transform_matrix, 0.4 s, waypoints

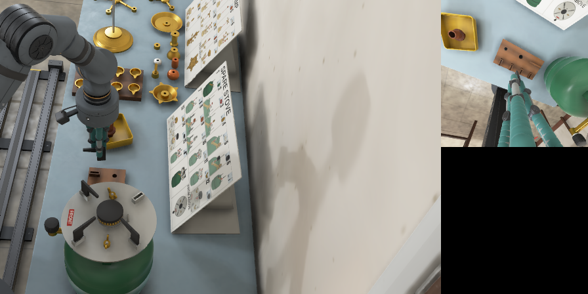R 454 201 190, 1 1 -100, 94 -34 0, 10. Camera 568 -783 1391, 13 64 -76, 99 -3 15
matrix: 0.343 0.939 0.008 0.454 0.939 -0.343 0.012 0.201 0.014 0.003 -1.000 0.190; gripper: 0.010

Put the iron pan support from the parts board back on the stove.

matrix: 0.029 1.000 0.005 0.493 1.000 -0.029 0.007 0.126 0.007 0.004 -1.000 0.314; gripper: 0.000
